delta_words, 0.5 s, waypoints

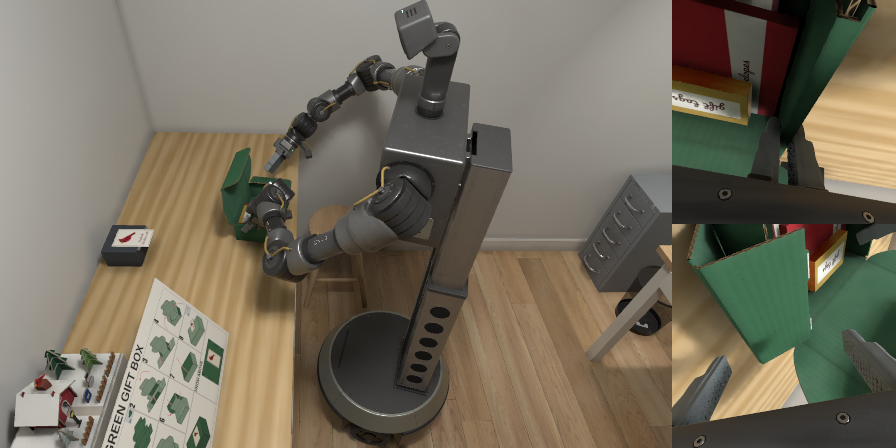R -191 1065 1331, -60 60 -53, -4 -68 -73, 105. L -247 1109 1069, -58 81 6, -9 0 -100, 9. Base. Camera 1976, 4 71 70, 100 -5 0

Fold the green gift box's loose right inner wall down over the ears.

R left 33 down 25 near 31 tipnear 1 cw 3 close 4 L down 3 tipaway 0 close 9 B500500500
